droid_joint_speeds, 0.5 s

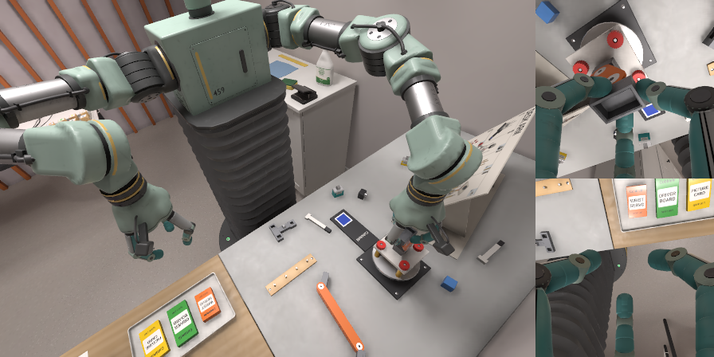R joints 125 63 -125 122 -108 95 -25, 393 -332 315, 0 0 -100, -64 -77 -1, 50, tips 0 -33 146, 29 16 147, -28 16 146. L joints 93 7 -119 48 137 -85 150, 639 97 197, 0 1 -100, -1 -100 -1, 25, tips 0 20 145, 19 -11 145, -17 -10 145. Torso joints 440. Base. Camera 742 -255 725, -63 30 -72, 55 82 -14

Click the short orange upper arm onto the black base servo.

[0.00, 0.00, 0.00, 0.01, 0.00, 0.00, 0.00, 0.65, 0.000, 0.000, 0.000, 0.000, 0.000, 0.000, 0.000, 0.000, 0.000, 0.06, 0.00, 0.01, 0.04, 0.03, -0.05, 0.05, 0.94, 0.000, -0.006, -0.006, 0.005, 0.006, 0.006, -0.007, 0.006, 0.006, 0.000, 0.000, 0.000, 0.000]
